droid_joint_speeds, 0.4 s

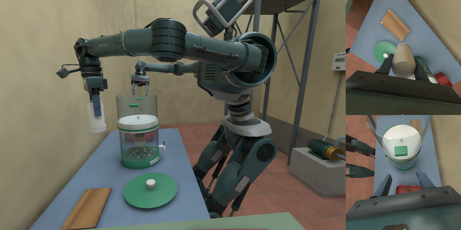R joints 89 70 -86 98 124 -75 -73, 453 -264 338, 2 62 -78, 99 8 10, 65. L joints 98 24 -96 64 97 -91 65, 582 164 320, 0 1 -100, 44 -90 -1, 51. Torso joints 368. Base. Camera 384 775 441, -12 -96 -23, -99 13 -2

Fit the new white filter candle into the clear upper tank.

[-0.14, -0.01, 0.06, 0.04, 0.35, 0.26, 0.21, 0.41, 0.28, -0.14, 0.04, 0.02, 0.20, -0.23, 0.90, 0.62, -0.002, 0.000, 0.000, 0.000]
